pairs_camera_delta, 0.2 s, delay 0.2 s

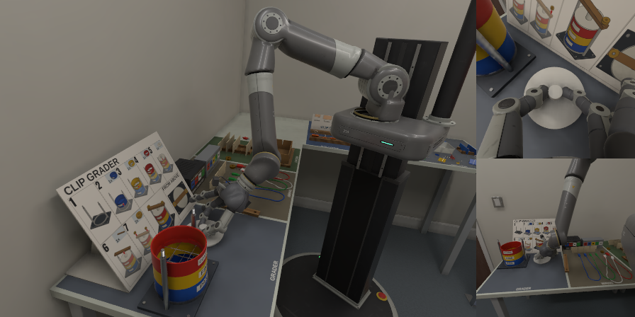R -104 213 880, -69 72 8, -34 -41 85, 21, tips 0 -24 175, 30 119 162, 0 21 177, -30 119 162. Base. Camera 601, 5 -91 -42

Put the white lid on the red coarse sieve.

position x=+3 y=-51 z=-24 grip=-15 thumb thumb_x=+0 thumb_y=+17 thumb_z=-6 index index_x=+0 index_y=-12 index_z=+9 middle middle_x=+0 middle_y=-25 middle_z=-11 ring ring_x=+0 ring_y=-12 ring_z=+9 | base forward=+0 left=+0 turn_left=+0.0
